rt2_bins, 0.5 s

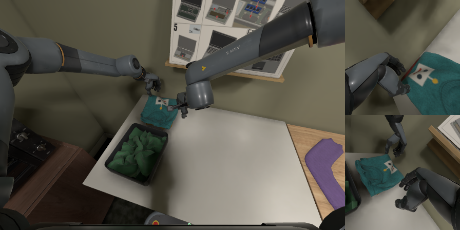R 531 -44 156, 8 1 -100, 98 16 8, 37, tips 17 20 123, 26 73 125, 6 74 124, -15 73 121. L 697 105 137, 0 0 -100, -83 55 0, 38, tips 17 -19 123, 26 -74 125, 6 -74 125, -15 -74 121. Base. Head 0 49. Camera 129 0 587, 66 0 -75, 0 -100 0

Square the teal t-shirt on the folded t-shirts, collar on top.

0 128 128 128 128 128 128 157 128 128 128 128 128 128 128 128 128 128 128 128 142 107 114 129 130 136 153 128 128 128 128 128 128 128 128 128 128 128 128 128 128 128 128 128
